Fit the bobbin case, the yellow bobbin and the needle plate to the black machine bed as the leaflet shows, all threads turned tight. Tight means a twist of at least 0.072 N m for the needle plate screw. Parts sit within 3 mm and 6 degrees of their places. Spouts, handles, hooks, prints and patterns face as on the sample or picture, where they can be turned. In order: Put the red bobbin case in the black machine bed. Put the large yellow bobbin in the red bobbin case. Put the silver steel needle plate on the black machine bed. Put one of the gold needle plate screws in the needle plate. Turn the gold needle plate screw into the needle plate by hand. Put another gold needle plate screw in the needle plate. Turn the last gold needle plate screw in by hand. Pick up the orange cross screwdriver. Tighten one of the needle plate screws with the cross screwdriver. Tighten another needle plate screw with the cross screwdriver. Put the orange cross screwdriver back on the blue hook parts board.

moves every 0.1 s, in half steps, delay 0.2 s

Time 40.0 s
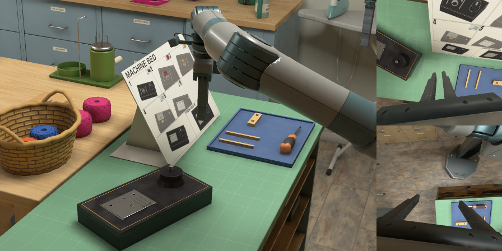C525 R646641719500600500444500417128e719605750 L515673638500600499506501600018e532602555

L570500612500468500500
L572500611501470502500e529478613
L572504611503470501500e534482612
L572512611503470501500
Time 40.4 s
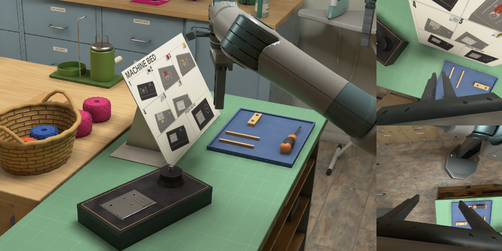C525 R646641719500600500444500417128e719605750 L527673658500600499487501599018e535598574

L569524610502468499500
L567536607502470499500
L565548603502470499500
L562558598501470502500
